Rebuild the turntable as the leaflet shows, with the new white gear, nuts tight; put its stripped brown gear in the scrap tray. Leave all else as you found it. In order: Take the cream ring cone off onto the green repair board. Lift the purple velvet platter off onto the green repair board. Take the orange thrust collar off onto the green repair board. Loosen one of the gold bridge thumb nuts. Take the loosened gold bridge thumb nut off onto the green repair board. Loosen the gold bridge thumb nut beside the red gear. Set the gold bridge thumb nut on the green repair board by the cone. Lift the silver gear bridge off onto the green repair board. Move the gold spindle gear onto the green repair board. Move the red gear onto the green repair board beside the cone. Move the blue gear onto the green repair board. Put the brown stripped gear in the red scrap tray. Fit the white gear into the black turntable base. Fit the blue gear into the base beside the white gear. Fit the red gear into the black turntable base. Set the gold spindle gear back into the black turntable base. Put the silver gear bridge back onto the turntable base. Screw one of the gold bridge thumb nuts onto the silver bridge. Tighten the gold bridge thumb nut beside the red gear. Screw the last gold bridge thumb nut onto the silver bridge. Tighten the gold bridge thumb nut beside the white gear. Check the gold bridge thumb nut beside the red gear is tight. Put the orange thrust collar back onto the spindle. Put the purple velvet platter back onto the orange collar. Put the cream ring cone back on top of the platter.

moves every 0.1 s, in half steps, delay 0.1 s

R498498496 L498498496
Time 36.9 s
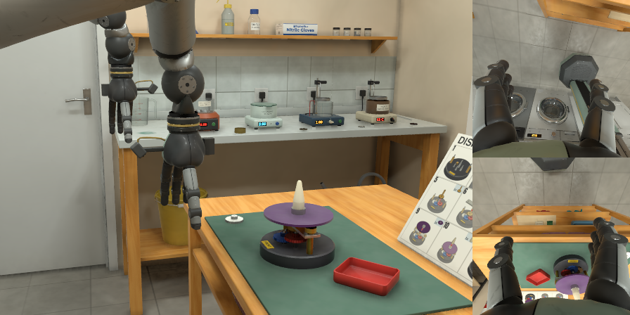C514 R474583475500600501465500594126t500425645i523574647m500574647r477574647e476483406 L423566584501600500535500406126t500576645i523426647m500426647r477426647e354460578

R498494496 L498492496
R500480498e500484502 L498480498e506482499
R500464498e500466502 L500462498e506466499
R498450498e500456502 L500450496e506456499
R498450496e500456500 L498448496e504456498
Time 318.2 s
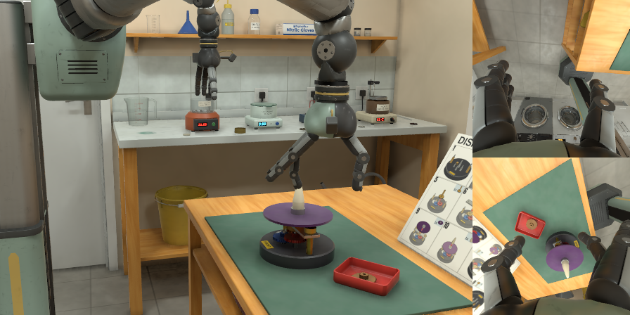C514 R540568469500600500400500509089t500446645i523603629m500552646r477601631e491475419 L477546668501600500528500404126t500576645i523426647m500426647r477426647e408441667

done
